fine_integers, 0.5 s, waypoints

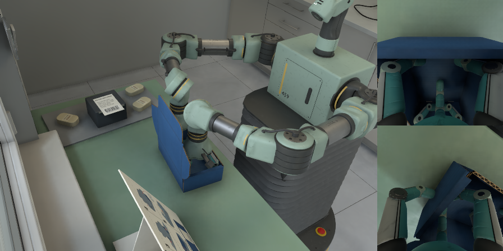R 484 -145 13, 1 0 -100, 12 99 0, 21, tips 0 -19 132, 13 13 130, -12 13 130. L 504 -2 13, 0 0 -100, 92 39 0, 63, tips 0 39 142, 34 -20 142, -34 -20 142. Base. Camera 955 638 839, -43 -65 -63, -85 52 4
48439,-14530,1317,1875,31309,31,2094,0,-1920,13154,1331,1326,13036,-1151,1310,13009,50358,-173,1260,17314,26196,-19,6280,0,3926,14165,3428,-2018,14161,-3377,-1985,14164,0,0,0

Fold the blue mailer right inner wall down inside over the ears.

48385,-15074,796,1921,31359,-51,292,0,-1344,12932,932,525,12737,-771,423,12711,50267,-98,32,17297,26225,-6,6544,0,4123,14165,3534,-2517,14437,-3128,-1984,14183,-1,-5,-1
